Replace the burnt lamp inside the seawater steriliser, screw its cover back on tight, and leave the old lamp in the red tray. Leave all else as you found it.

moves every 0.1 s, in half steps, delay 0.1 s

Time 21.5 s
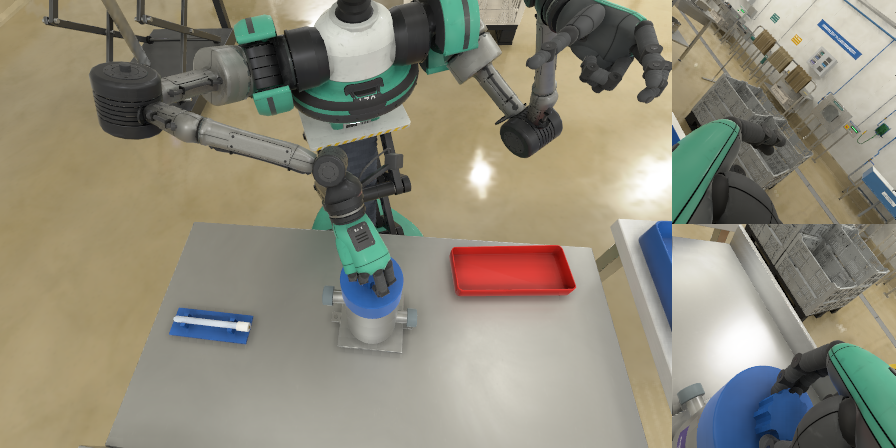C556 R506652319500600500543500410035t515522624i525570625m507573625r489543556l478542551e414586365 L569570340444510418418505557096t515512623i524395624m506394625r490460566l479461560e597649401

R493498500t498515497i499493499m500491498
R493496500t500504500i500498500m500498500
R493494500t500499500i500501500m500501500
R496494501500502500500t500498500i500501500
R496494501500514500500t499498499i499501499m500501499
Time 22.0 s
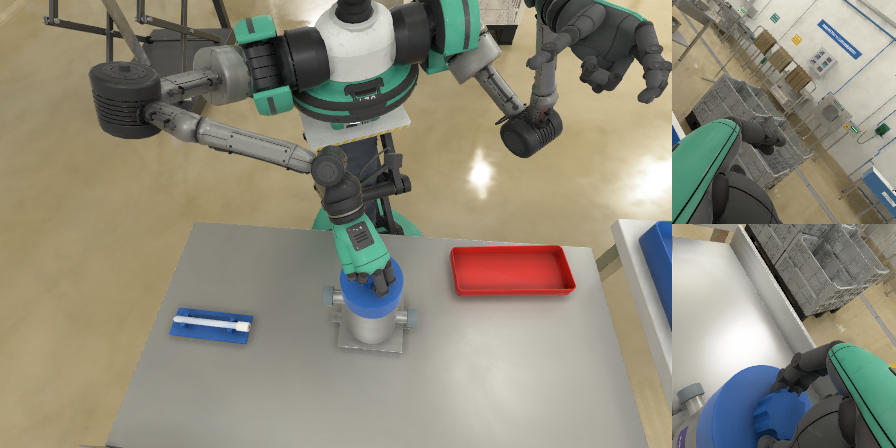C556 R506651319500600500543500410038t516521624i526572625m507575626r489543556l478542551e414586365 L569570340444510418418505557096t515512623i524395624m506394625r490460566l479461560e597649401

R497496499500532500500t499498500i499501500m500502500
R500498500500562500500t500494500i499506500m500506500r500499502l500499501
R501500502500588500500t500493500i499509500m499506500r501497503l501498505e574466482
R501500502500600500500i498509500m499504500r500499505l500499504
R503500501501604502500i499503500r500499503l501498504
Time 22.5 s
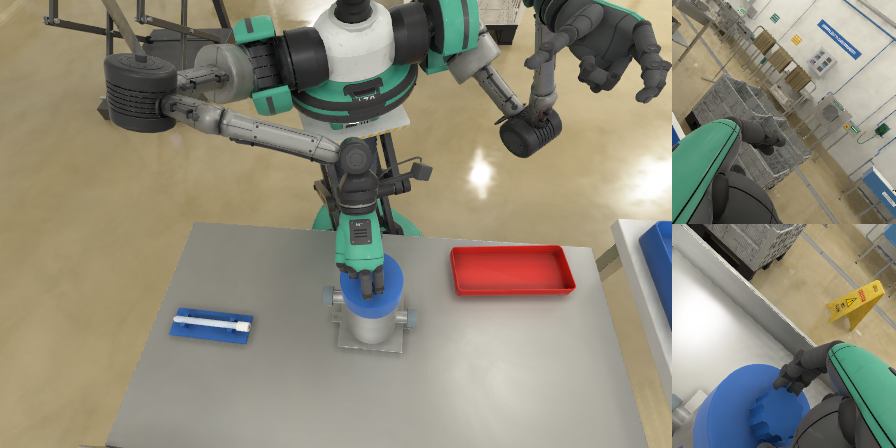C556 R505651319501600500491500400052t515514624i524580625m507581625r490541558l478540553e423581363 L569570340444510418418506557096t515512623i524395624m506394625r490460566l479461560e597649401

R502500499501604502500r500501505l500499504e603488482
R500500500499602503500r500499505l501499504
R500500500499602503500r500499505
R501500502501604502500
R501500502502604499500l500500501
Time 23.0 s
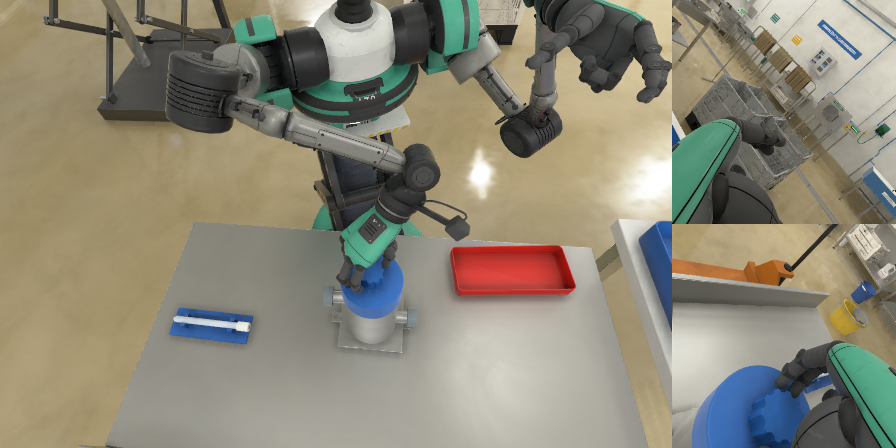C556 R505651319500600499413500450054t515512624i524582625m506582626r490540565l479539559e448580358 L569570340444510418418505557096t515512623i524395624m506394625r490460566l479461560e597649401

R500500500500602500500
R499500498501602502500e548532492
R500500500502602499500
R500500500500602500500e526526495
R498500501500602500500e514518496
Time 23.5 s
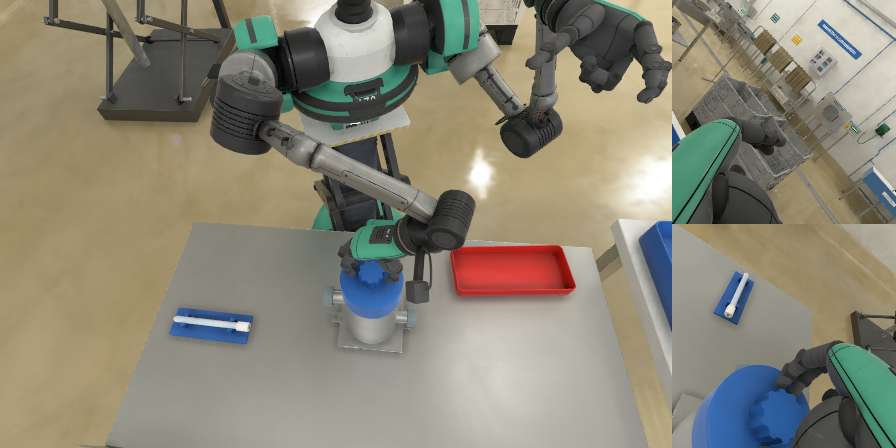C556 R506651319501600500410501543054t515512624i524582625m506582626r490540566l478539560e462588355 L569570340444510418418505557096t515512623i524395624m506394625r490460566l479461560e597649401

R498500501500602500500
R497500499500602500500
R497500499502602499500
R497500499499602498500e439496495
R498500501499602498500
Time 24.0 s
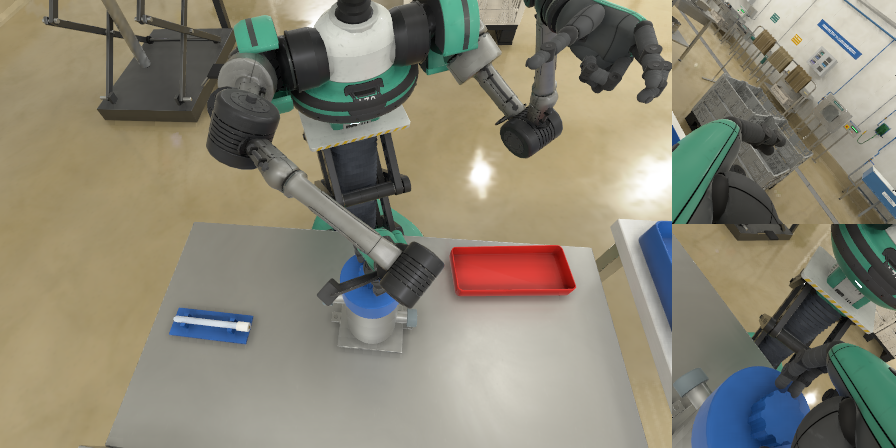C556 R506651319500600500483500599054t515512624i524582625m506582626r490540566l478539560e459593353 L569570340444510418418505557096t515512623i524395624m506394625r490460566l479461560e597649401

R498498501499602498500
R498498501499604498500
R499498503499604498500e393484520
R498498504499602498500
R498498504498598497500t500503501i500497500m500497500e398492534
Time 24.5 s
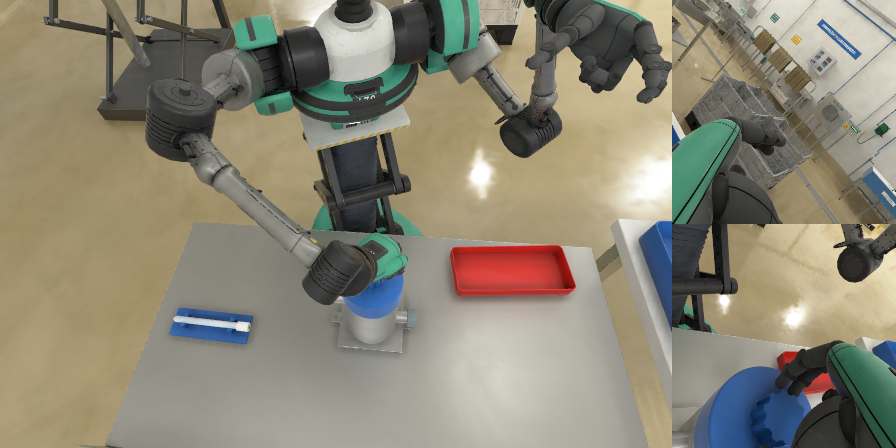C556 R505651319499600500571501570054t515512624i524582625m506582626r490540566l478539560e436589355 L569570340444510418418505557096t515512623i524395624m506394625r490460566l479461560e597649401

R499500503498574497500t500509501i500492500m500491500
R501502502498546497500t500512500i500488500m500488500e454502518
R503502501499522498500t500511498i500495499m500495498r500500499l501500499
R501504502t502526493i499488498m500488496r500500497l501501498e487512502
Rt504540485i498483495m499482493l501500497
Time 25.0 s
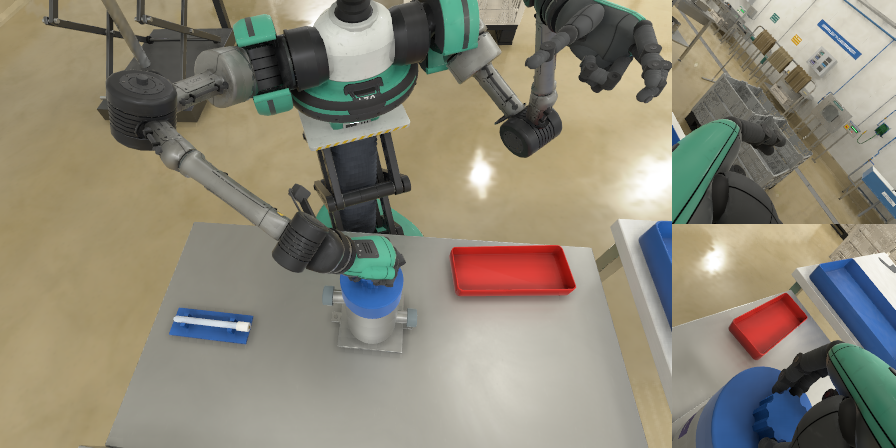C556 R505651319500600500596500528038t515520624i524572625m506574625r490540566l479539559e420588361 L569570340444510418418505557096t515512623i524395624m506394625r490460566l479461560e597649401

R500502500499492498500r500500497
R502500499498454501500t505541483i498482495m499480493r500500497l500500498
R502500499498414501500t503538485i498483495m500481493r500500497l501500498
R503500498500394500500t502534487i498485496m501483494r500500497l501501498
R504500499500390500500t500529490i498487497m501486495r500500497l500501498
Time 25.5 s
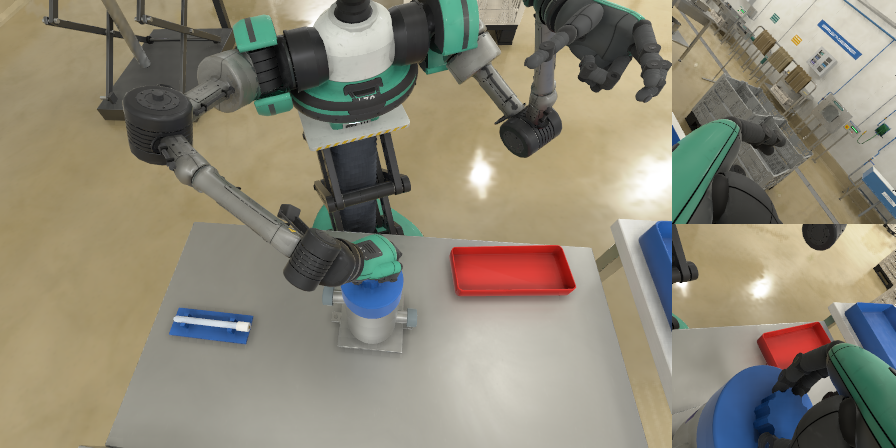C556 R505651319500600499576501565034t517523624i524571625m505573625r490540561l479539555e426592357 L569570340444510418418506557096t515512623i524395624m506394625r490460566l479461560e597649401

R503502501500390500500t499525492i499489497m500488496l500500498e610512478
R503502501500390500500t498522494i499491498m500489497r500501497l500500498
R504502502501388502500t498520494i499492498m500490497l500501498
R504502502501388502500t498519495i499493499m500491498
R504502502499388503500r500501499l500501499e571478513
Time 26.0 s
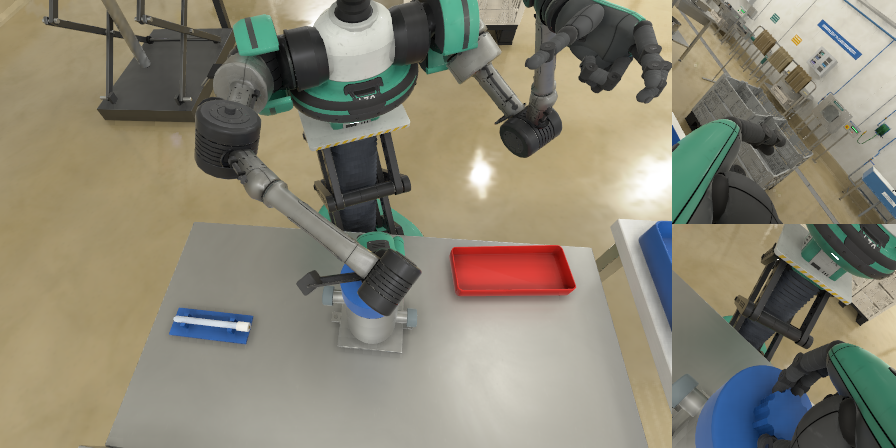C556 R505651318501600500485500599035t517522624i524571625m506573625r490541557l479540552e452596352 L569570340444510418418505557096t515512623i524395624m506394625r490460566l479461560e597649401

R503502505498388501500t498524493i499491498m500490497l500501499e553460518
R503500505500388500500t498527492i499489497m500488496r500501499
R503500505501390502500t498529491i499489497m500488496r499501499e510464515
R502500506499390503500t498530490i499489497m500488496r499501499
R502500506498388501500i498488497m500487496r499501499
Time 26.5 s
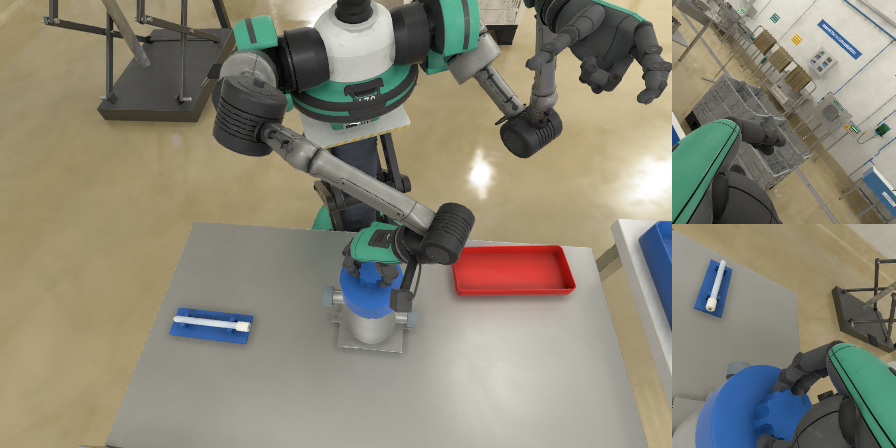C556 R505651318501600499408501540035t518522624i524571625m506572624r490542556l478542551e463589355 L569570340444511418418505557096t515512623i524395624m506394625r490460566l479461560e597649401

R500500507500388500500
R499500506501388502500t497529490r500501500e449460514
R499500506501388502500
R497500507498390501500t497528491i499489497m500488496
R497500507500390500500t497527492i499489498
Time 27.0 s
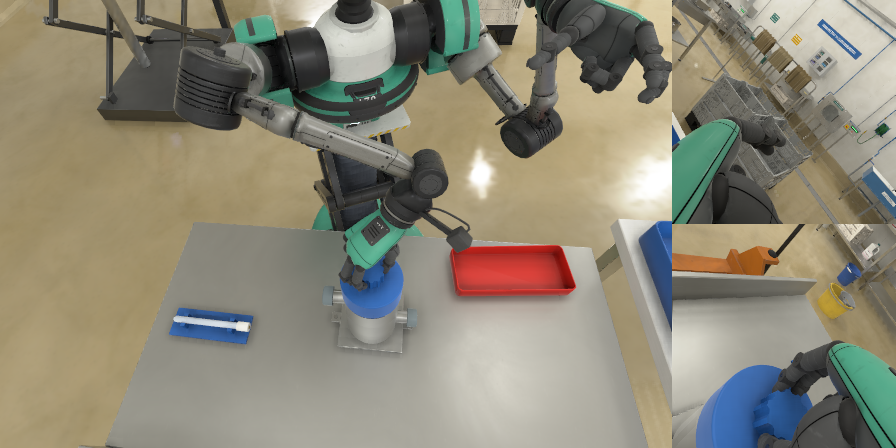C556 R506651318500600500418500443035t517522624i524571625m506573625r490543556l478542551e451579359 L569570340444510418418505557096t515512623i524395624m506394625r490460566l479461560e597649401

R494500506500388500500t496526493
R494500506500388500500
R493500504498390501500t497524493i498490498m500488497
R495500503500390500500t497523493
R494500502500396500500t497522494m500488497
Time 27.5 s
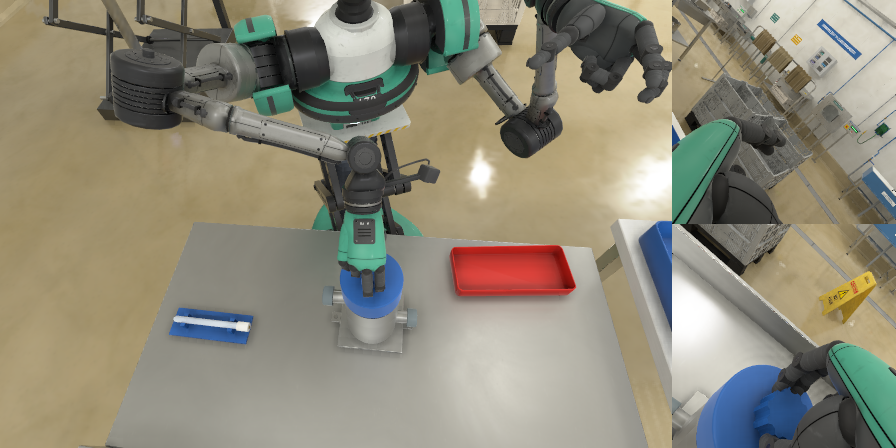C556 R506651319500600500505500400035t516523624i524572625m506574625r490543556l478542551e426580363 L569570340444510418418505557096t515512623i524395624m506394625r490460566l479461560e597649401

R493500500497434499500
R494500499
R496500498499496498500
hold
R494500499500498500500
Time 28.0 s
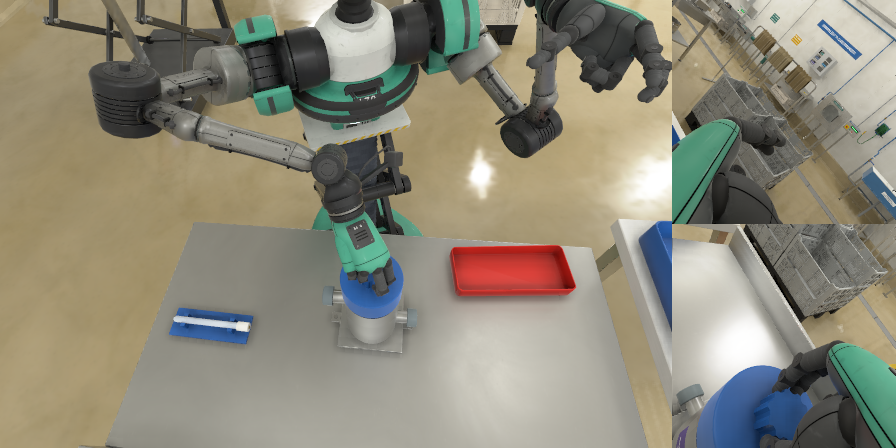C556 R506651319500600499543499410035t515523624i524572625m506574625r490543556l478542551e414586365 L569570340444510418418505557096t515512623i524395624m506394625r490460566l479461560e597649401

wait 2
R494498499t499517496i499493499m500491498
R494496499t499506499i500498499m500497499
Rt500499500i500501500m500501500
R494494499500502500500t500499500i500501500m500501500
R497494499500514500500t499498500i499502500m500502500
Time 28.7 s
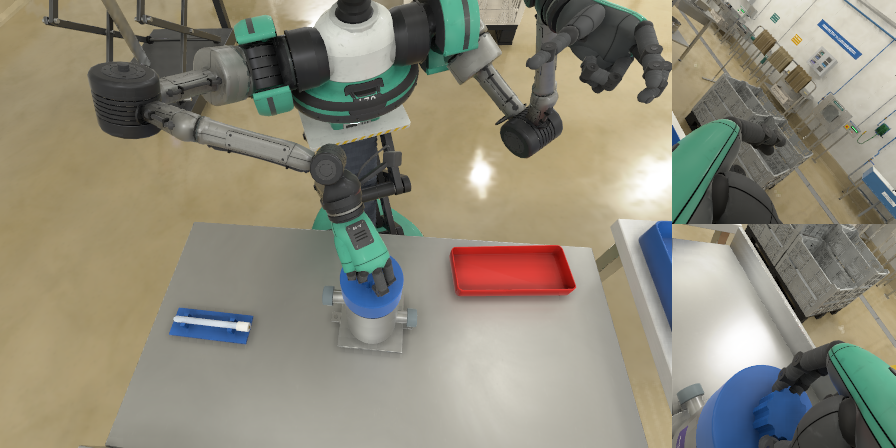C556 R506650319500600500543500410038t516521624i524573625m507576625r490543556l478542551e414586366 L569570340444510418418505557096t515512623i524395624m506394625r490460566l479461560e597649401

R497496499500532500500t499498500i499502500m500502500e524480496
R500500500500562500500t499493500i499505500m500505500r500499501l500499501
R501500502500588500500t500492500i500508500m500505500r500500503
R503500501501600502500i500506500m500503500r500499504l501498505e595466480
R502500499501602502500i500502500r500497504l501499503
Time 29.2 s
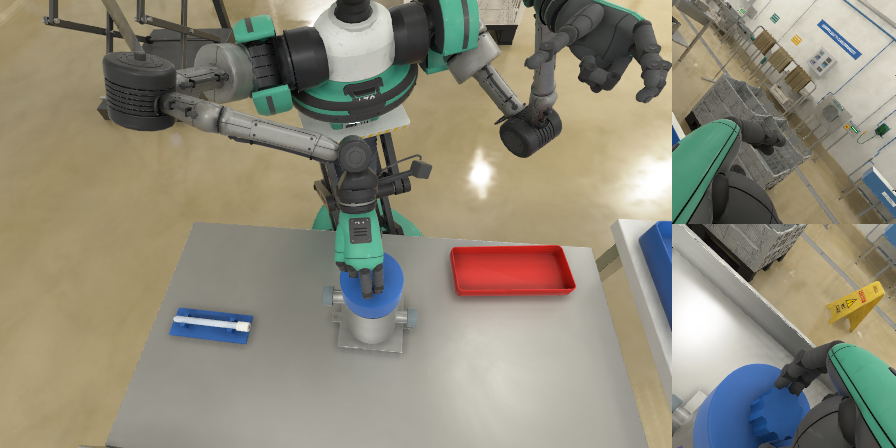C556 R505650319501600500492500400052t515514624i524581625m507581625r490542558l478541552e423581363 L569570340444510418418506557096t515512623i524395624m506394625r490460566l479461560e597649401

R502498499499604503500t500499500r500498506l501499503
R500498500499604503500l500499504
R501500502501602502500r500500504
R501500502501602502500l500500504e579518489
R500500500501604502500r500500502l501500502
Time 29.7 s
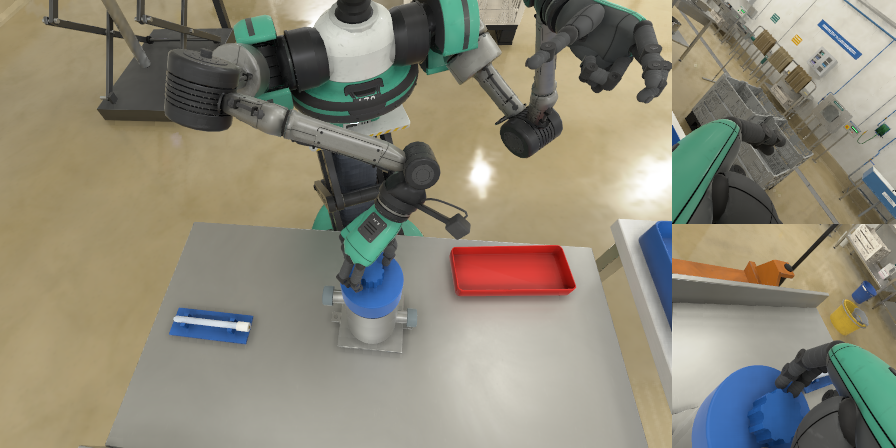C556 R505650319501600500414500449054t515512624i524581625m507581625r490540565l478539558e448579359 L569570340444510418418505557096t515512623i524395624m506394625r490460566l479461560e597649401

R500500500500604500500r500500501
R500502500500602500500
R500500500500602500500
R498500501502602499500e524526493
R498500501502602499500e517516496
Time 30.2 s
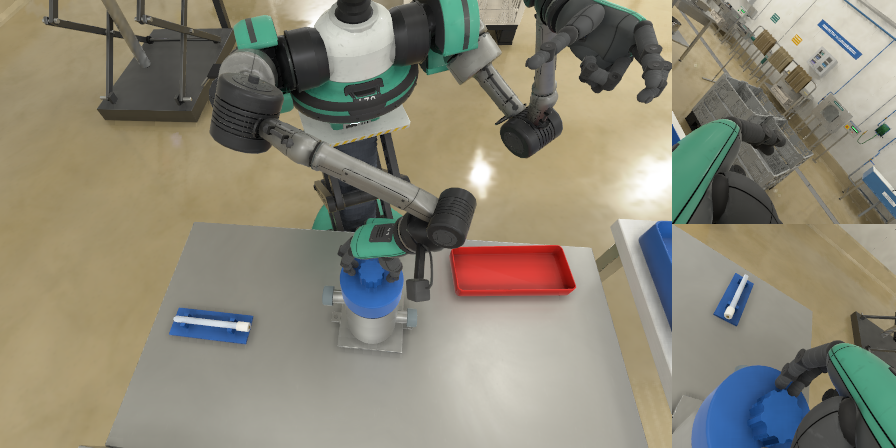C556 R506650319500600499410500543054t515512624i524581625m507581625r490540566l479539560e462588356 L569570340444510418418505557096t515512623i524395624m506394625r490460566l479461560e597649401

R500500500500602500500
R499500498500602500500
R497500499500602500500
R496500501500602500500
R497500502499602498500e427484498
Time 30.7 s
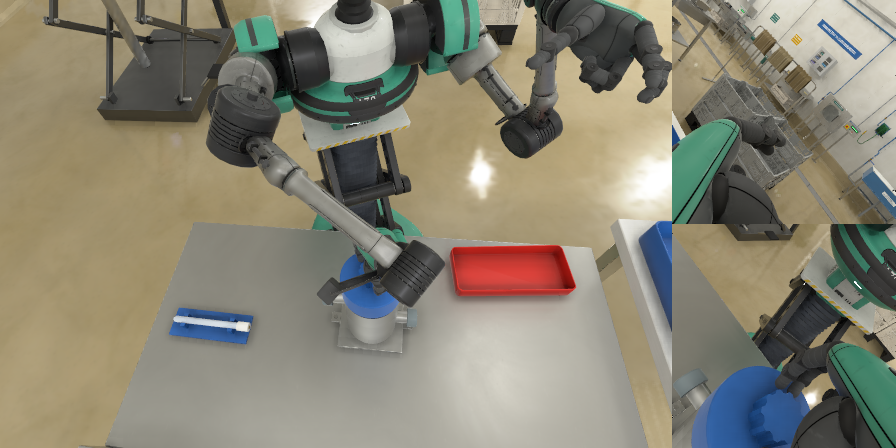C556 R506650319499600500483500598054t515512624i524581625m507581625r490540566l479539560e459592354 L569570340444510418418505557096t515512623i524395624m506394625r490460566l479461560e597649401

R498498501499602498500
R499498503499602498500e397488511
R499498503499604498500
R498498501499604498500e393488527
R498500504498598497500t500503500i500497500m500497500
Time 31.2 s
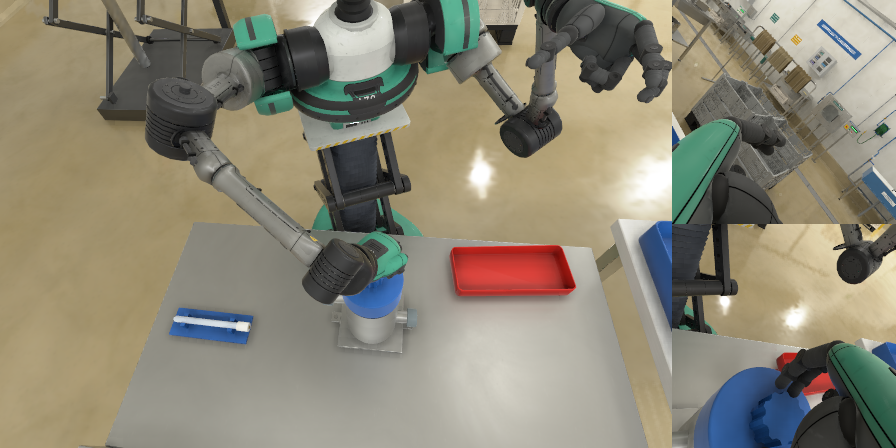C556 R505650319499600500571501571054t515512624i524581625m507581625r490540566l479539560e436588355 L569570340444510418418506557096t515512623i524395624m506394625r490460566l479461560e597649402

R499500503498574497500t500509500i500492500m500491500e425498528
R501500502498546497500t500505500i500495500m500495500
R501504502499522498500t501512499i500495500m499495499r500500499l500500499
R501502502t500501500m500498500r500501500l500501500
R500502500t500499500i500495500m500495500
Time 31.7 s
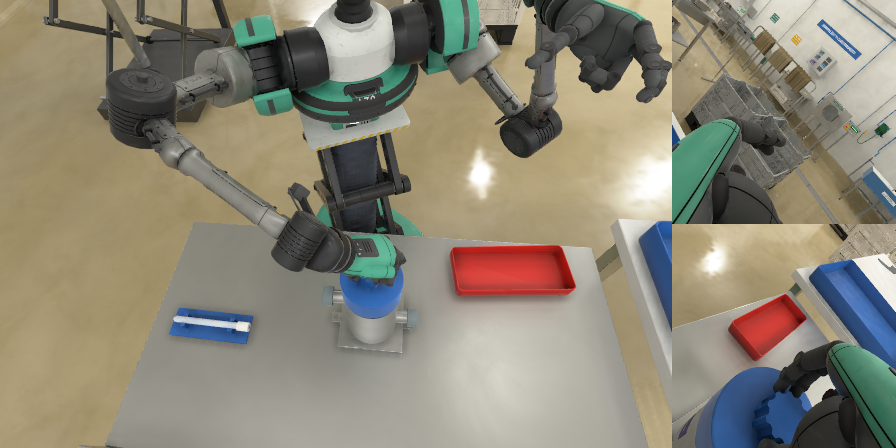C556 R505650319500600500596500529040t515520624i524575625m506574625r490540566l479539559e421587361 L569570340444510418418505557096t515512623i524395624m506394625r490460566l479461560e597649401

R500502500499492498500t500502500i500498500m500499500
R500502500498456501500t502522495i499491498m499491497r500500498l500500498
R499500498498414501500t503537487i498484495m499484493r500500497
R501500497500394500500t503541483i498480494m500480492l501500497
R502500499500390500500t502537486i498482495m500481493r500500497
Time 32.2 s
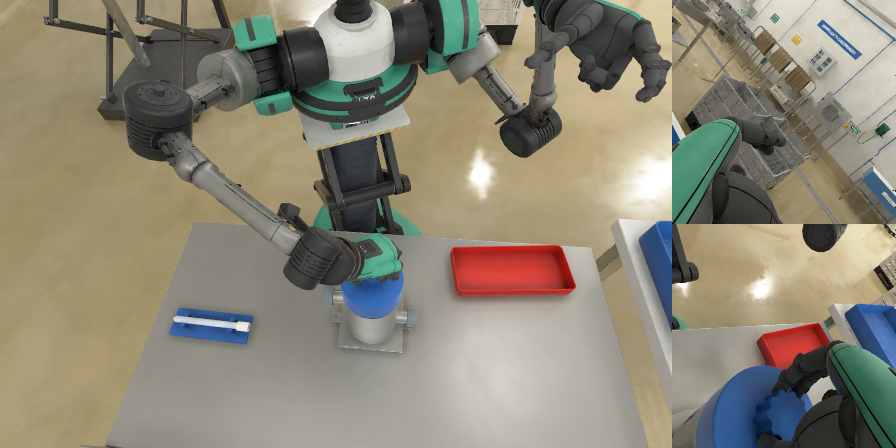C556 R505651319500600499576500565034t517523624i523571625m505573625r490541564l479540558e427590357 L569570340444510418418506557096t515512623i524395624m506394625r490460566l479461560e597649401

R503500501501390502500i498481494m500480493r500500497l501501498
R503500501501390502500t500533488i498483495m500482494l500500498e609510487
R503500501501390502500t499529491i499486497m500485496r500500497l500500498
R504500502498390501500t498524493i499489498m500488497l500500498
R504500502498390501500t498521494i498490498m500489497r500501497l500501498e569480514
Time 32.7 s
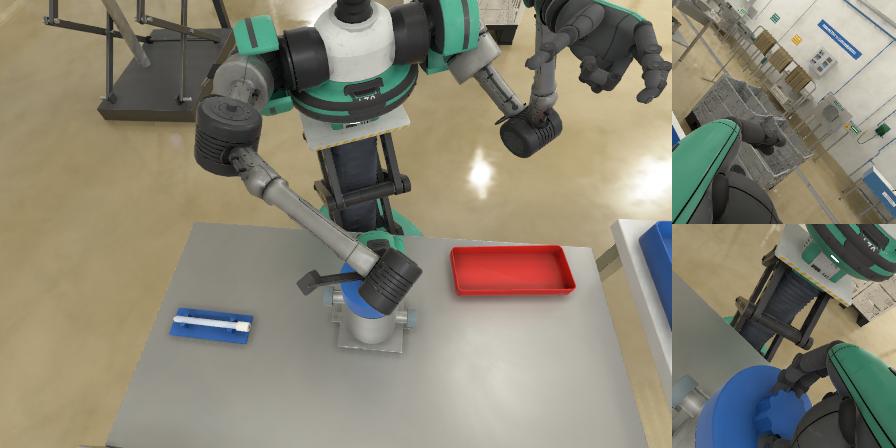C556 R505650318501600499485501599034t517522624i524570625m506573625r490541560l479540555e453595352 L569570340444510418418505557096t515512623i524395624m506394625r490460566l479461560e597649401

R502500503501390502500t497518495i498492498m500491497l500501498e557462520
R503500505499390503500t496516496i499493498m500492498r500501497l500501498
R503500505499390503500m500492498l500501498
R503500505500388500500t497521495i499491498m500490497r500501498
R502500506500388500500t497526493i498489498m500488497e474456515
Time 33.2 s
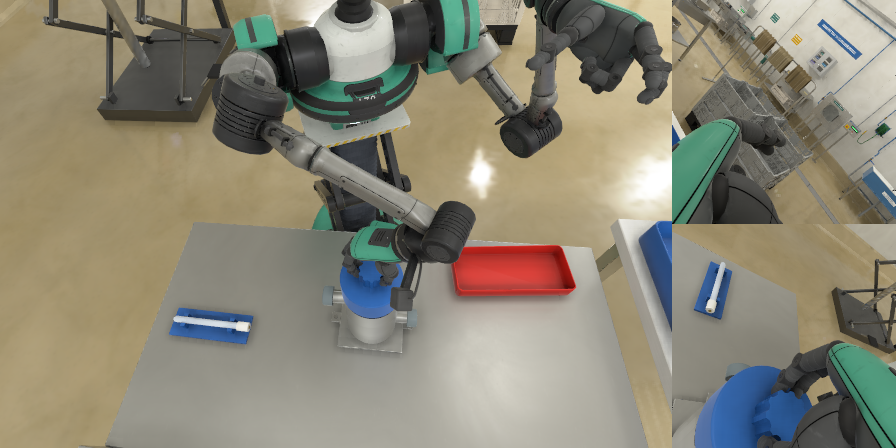C556 R505650318501600500408501540035t517521624i524570625m506572625r490542556l478542551e463588356 L569570340444510418418505557096t515512623i524395624m506394625r490460566l479461560e597649401

R502500506498390501500t497528492i498488497m500486496r499501499
R500500507498390501500t497529492
R500498507500390500500t497528492m499487496
R498498508501388502500t497526492
R497496507500388500500t496524493i498489497m499487496
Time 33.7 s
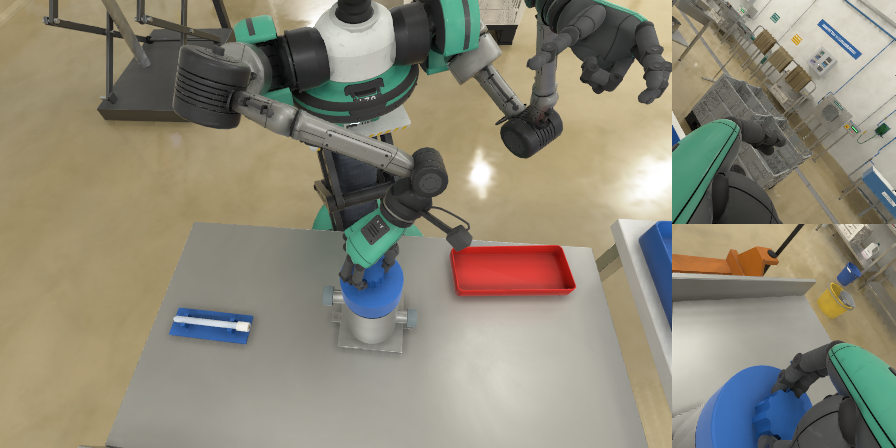C556 R506650318501600500418500443035t517522624i524570625m507572625r490543556l478542551e451578359 L569570340444510418418505557096t515512623i524395624m506394625r490460566l479461560e597649401

R496494508500390500500t496522494i498490498m500488497
R496494508499390498500m500489497
R494492506499390498500t495520495
R496494505499390498500t497519495i499491498
R498494501499398498500t500518495i499492498m500489496e413534524
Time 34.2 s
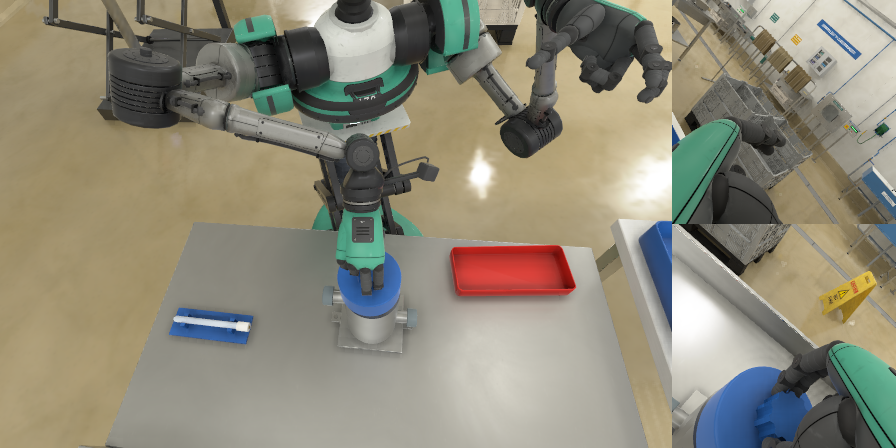C556 R505649319500600500505500400035t512522624i524570625m506573626r490543556l478542551e425579363 L569570340444510418418506557096t515512623i524395624m506394625r490460566l479461560e597649401

R500492500499434498500t503518496i499494498
Rt503517497m500490497
R501494502t504519496i499493499m500489497
Rt503516497i499495499m500491497
Ri499494499
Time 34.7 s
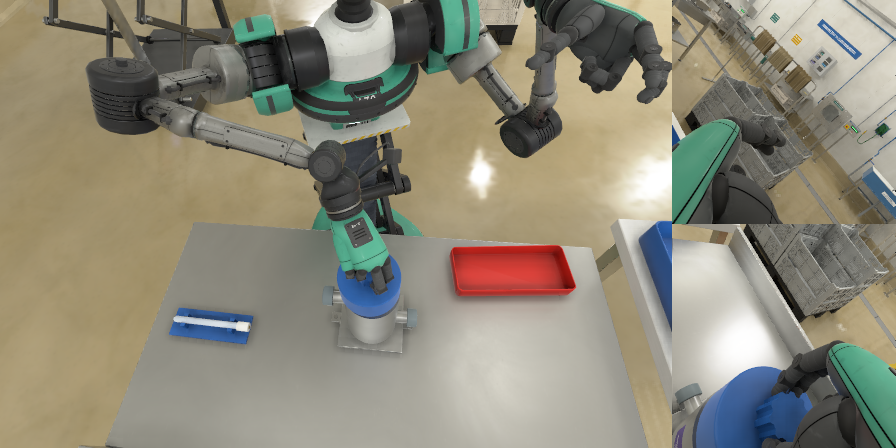C556 R505648319500600500543500410035t512521624i524570625m507573625r490543556l478542551e414584366 L569570340444510418418505557096t515512623i524395624m506394625r490460566l479461560e597649401

hold
Rt502515497
R501492502500506500500
R501486502498512501500
R501482502498518501500t503517496
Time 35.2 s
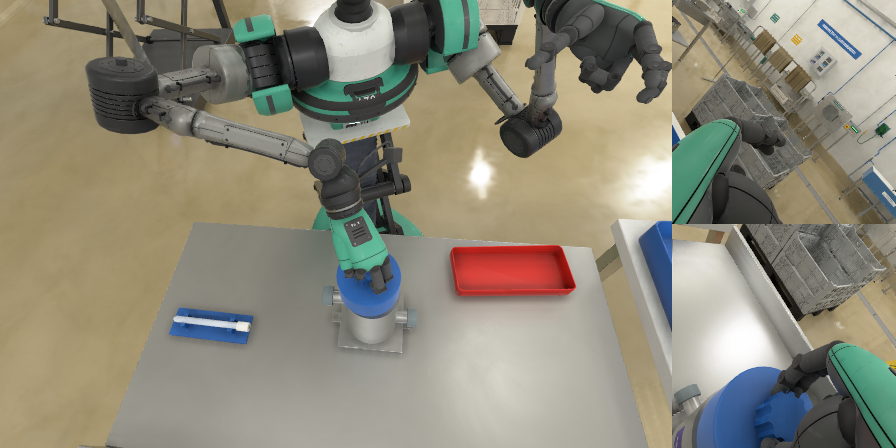C556 R505647319500600500540500408035t513521624i524570625m507573625r490543556l478542551e414584366 L569570340444510418418505557096t515512623i524395624m506394625r490460566l479461560e597649401

R500480500500524500500t503516497m499491498
R500478500500526500500t503517496
R500476500500526500500t502519495i499492498m499489497
R501476502500526500500t502522495i499491498
R500478500500526500500t502522494m500488496
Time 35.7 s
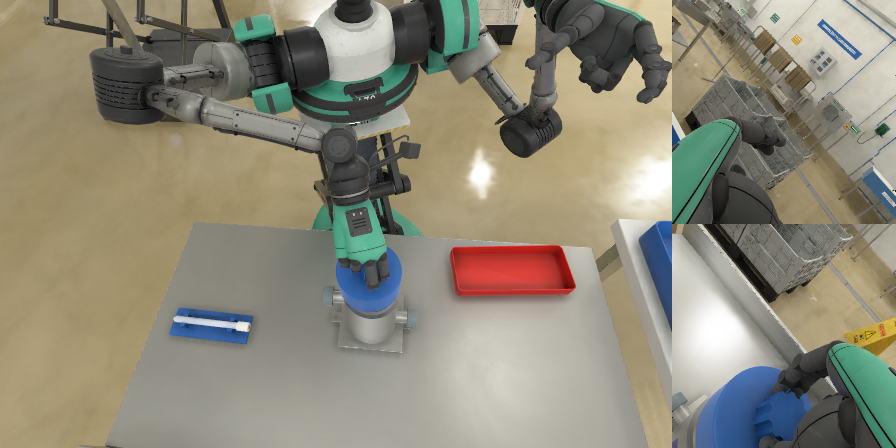C556 R505641319500600500516500401035t515522624i524570625m506573625r490543556l478542551e419579366 L569570340444510418418505557096t515512623i524395624m506394625r490460566l479461560e597649401

R500478500500524500500i498490497
R500478500500524500500
R500478500500526500500e527478504
R501478502500526500500
R501478502501526502500t502524494m500487496
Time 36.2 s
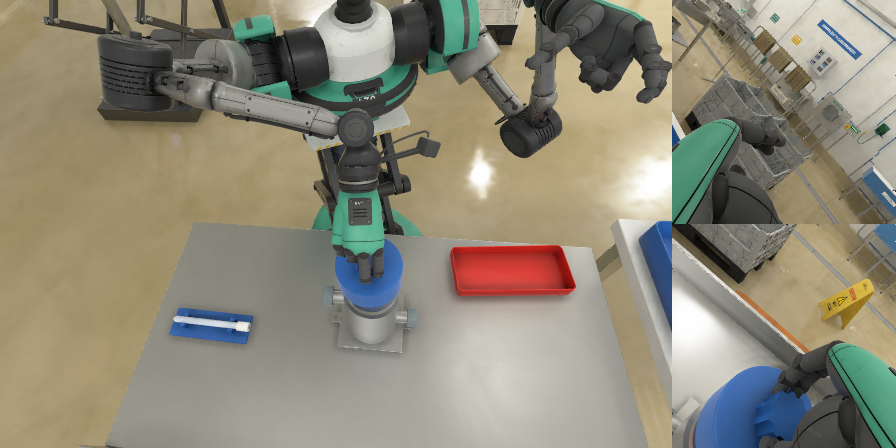C556 R505637319501600500495500400035t515522624i523570625m506573625r490543556l478542551e423575367 L569570340444510418418505557096t515512623i524395624m506394625r490460566l479461560e597649401

R500478500501524502500i499489498
R498478501500524500500
R499480506498528501500
R494486516498536501500t501522494i498490497
R489490527500546500500t501521495i498491498m500488497
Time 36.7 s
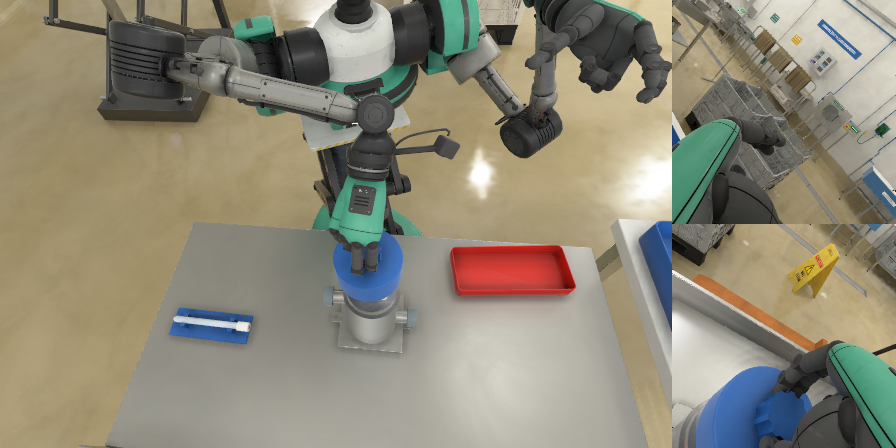C556 R505631320500600499470499405035t515522624i524570625m506573625r490543556l478542551e430571367 L569570340444510418418505557096t515512623i524395624m506394625r490460566l479461560e597649401

R483494540500556500500t501520495m500489497
R482498548501564502500t501519495i499492498e536478507
R480500549501566502500e536480507
R478500550500568500500t501518496e530486506 L498502501t500497501i500506501m500503500
R478500550502568499500e524492503 L487520499505500497500t500492501i500511501m500508500
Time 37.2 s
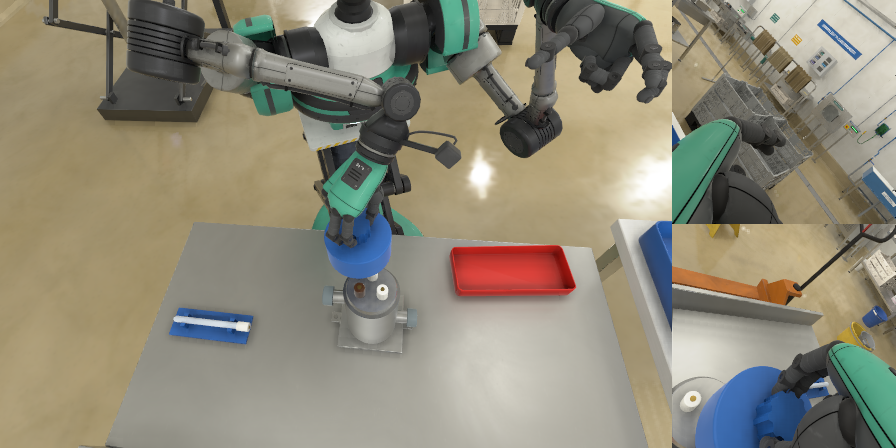C556 R500631331500600499424500435035t515522624i524570625m506573626r490543556l478542551e438566368 L569570340444510418418505557096t515512623i524395624m506394625r490460566l479461560e597649401

R478500550503566501500t501519495m500489496e521494503 L471538495510502493500t500488501i500514501m500512500
R480502549503566501500t502520495e518494502 L455558494515502490500t500489500i500512500m500512500
R480506547503568501500e513496501 L447574492518502488500t500489500i500511500m500512500
R481510544503568501500t502521495i499491498 L442580493520504487500t500488500i500511500m500512500
R483514540501566502500m500488497 L440584492522504486500t500486500i500511500m500512500
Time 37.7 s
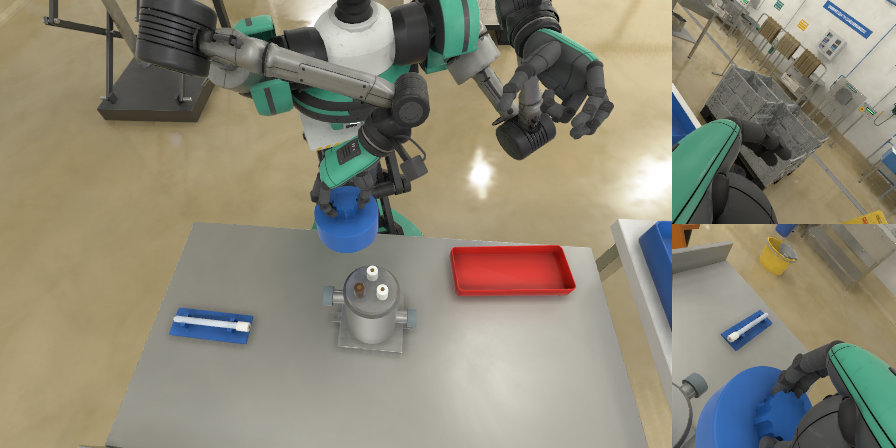C556 R495632344500600499400500492035t515521624i524570625m506573625r490543556l478542551e442565369 L559585339444524421419505558069t515497624i524414626m506411625r490460566l479461560e596652403

R484520534501566502500 L438584490522504486500t500488500i500511500m500512500
R487526530502568499500 L440584489522502486500t500489500i500505500m500512500
R489534527502568499500e489508495 L440584489523502487500t500492500i500506500m500505500
R489538524502568499500e489508495 L438584490522504486500t500498500m500505500
R492542520502568499500e484512491 L438584490522504486500t500497500
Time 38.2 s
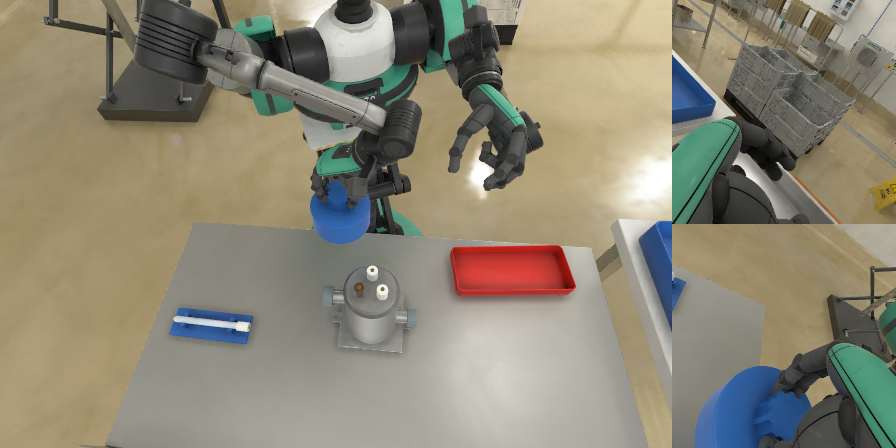C556 R492639352500600499414500552035t515521624i524570625m507573626r490543556l478542551e442566368 L543609337447546429421503561038t515480624i524427626m506426625r490460566l479461560e593657405

R494546516502566499500t501519495i498492498m499489496e477520487 L440582492520504487500i500502499l500500499
R494550513502566499500e461538478 L438584490520504487500t500490499i499505499m500505499r500500498l500500498
R494552513501566497500e445558472 L438584490522504486500t500499500i500501500m500501500r499500500l500500499
R496550512501566497500t502520495e432570473 L440580489520502487500i500498500m501499500r500500501l500500501
R493550512500566500500t502522494i499491498m500488496e430570482 L444576492518502488500r500500501
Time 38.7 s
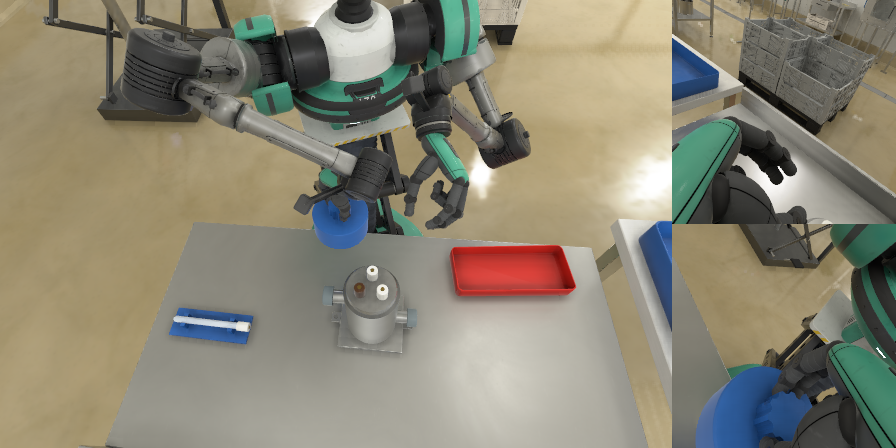C556 R490652357500600500461500592035t515521624i523570625m506573625r490543556l478542551e434574364 L526633335452565442424501565029t515475624i523431625m506431625r490460565l479461559e587660403

R493550512500568500500e431564493 L455560494515502490500i500498500
R496550512499568498500e431554505 L471542495512502492500
R497550514499566498500e433554511 L484522498507502496500
R496548512499566498500e433552518
R496548512501566497500e434552524
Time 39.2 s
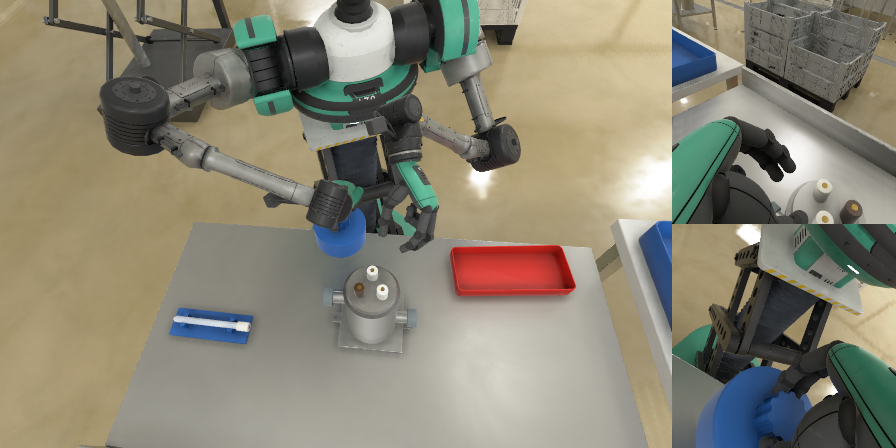C556 R489667359500600499523501597035t515522624i523570625m506573625r490543556l478542551e416591362 L518645333456574450424500566034t515478624i524428625m507428625r490460566l478461560e581662401

R496550512501566497500e438550529 L501498502
R496556512500566500500e439550531
R496562512500560500500e447554533 Le499500498
R497572509499542498500e470550520
R498578504499522498500t500522494e492536503
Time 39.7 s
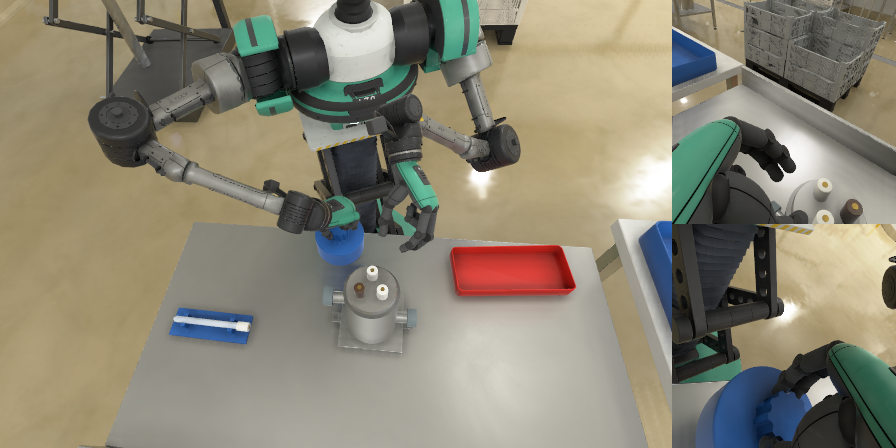C556 R488683362500600500573500569035t515522624i523570625m506573625r490543556l478542551e400605369 L518645334456574450425500566034t515478624i524428625m507428625r490460566l478461560e581662401

R499572503e503534493
R500556500499502498500e506534494
R502538499
R501526502t501516496i499493498m500491497
R501514502t500506499i500498499m500497499
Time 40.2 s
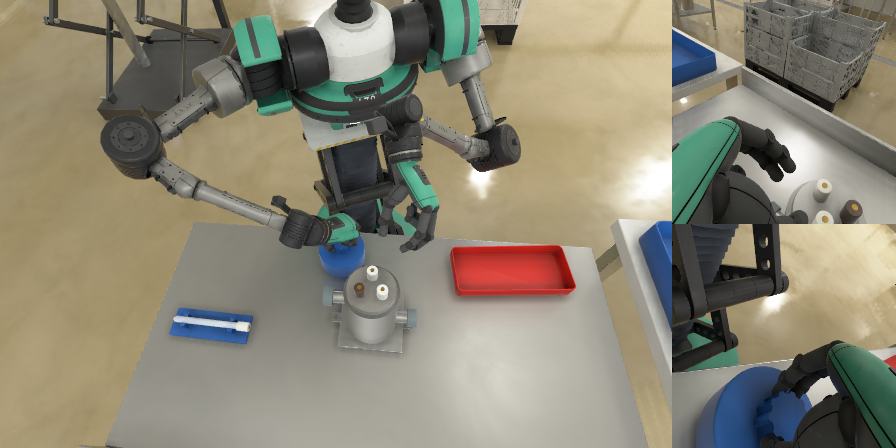C556 R488699363500600500577500564035t514522624i523570625m506573625r490543556l478542551e400614369 L518645333456574450425500566034t515478624i524428625m507428625r490460566l478461560e581662401

Rt500499500i500501500m500501500
Rt500499500i500502500
Rt500499500i500502500m500502500
Rt500498500i500503500m500503500
Rt500495500i500506500m500506500r500499501l500499501
Rt500492500i500508500m500506500r501497503l500500503
Rt500494500r500498506l501498505
